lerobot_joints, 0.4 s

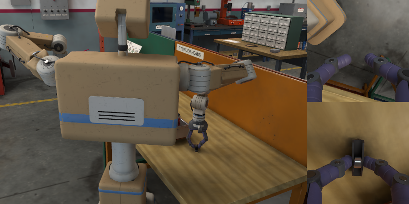R joints 89 51 -123 124 -61 -19 67, 264 -321 22, 0 0 -100, -2 100 0, 11, tips 0 -14 145, 0 13 145. L joints 129 58 -124 134 -77 14 37, 285 351 201, 0 0 -100, 57 83 0, 18, tips 0 18 146, 0 -17 146. Torso joints 594. Base. Camera -1005 -193 750, 93 7 -37, 9 -100 3
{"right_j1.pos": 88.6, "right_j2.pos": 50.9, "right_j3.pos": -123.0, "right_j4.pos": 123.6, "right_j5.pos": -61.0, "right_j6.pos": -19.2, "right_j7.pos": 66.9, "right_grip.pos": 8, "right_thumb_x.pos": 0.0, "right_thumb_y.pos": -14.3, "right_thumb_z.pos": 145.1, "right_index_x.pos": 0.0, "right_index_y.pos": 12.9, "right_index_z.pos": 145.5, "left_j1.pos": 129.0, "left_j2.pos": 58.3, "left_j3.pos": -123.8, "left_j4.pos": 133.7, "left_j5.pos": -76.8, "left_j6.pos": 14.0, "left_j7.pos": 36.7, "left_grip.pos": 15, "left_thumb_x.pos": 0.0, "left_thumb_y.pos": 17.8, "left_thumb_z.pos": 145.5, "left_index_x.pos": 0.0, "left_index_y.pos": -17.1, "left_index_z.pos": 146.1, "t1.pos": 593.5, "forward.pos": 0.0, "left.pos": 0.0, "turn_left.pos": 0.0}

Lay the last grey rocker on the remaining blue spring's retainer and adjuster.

{"right_j1.pos": 101.9, "right_j2.pos": 51.3, "right_j3.pos": -116.5, "right_j4.pos": 132.3, "right_j5.pos": -72.2, "right_j6.pos": -6.1, "right_j7.pos": 80.2, "right_grip.pos": 0, "right_thumb_x.pos": 0.0, "right_thumb_y.pos": -2.1, "right_thumb_z.pos": 140.2, "right_index_x.pos": 0.0, "right_index_y.pos": -4.8, "right_index_z.pos": 137.4, "left_j1.pos": 129.0, "left_j2.pos": 58.3, "left_j3.pos": -123.8, "left_j4.pos": 133.6, "left_j5.pos": -76.8, "left_j6.pos": 14.0, "left_j7.pos": 36.7, "left_grip.pos": 15, "left_thumb_x.pos": 0.0, "left_thumb_y.pos": 17.3, "left_thumb_z.pos": 145.5, "left_index_x.pos": 0.0, "left_index_y.pos": -16.8, "left_index_z.pos": 146.0, "t1.pos": 593.6, "forward.pos": 0.0, "left.pos": 0.0, "turn_left.pos": 0.0}
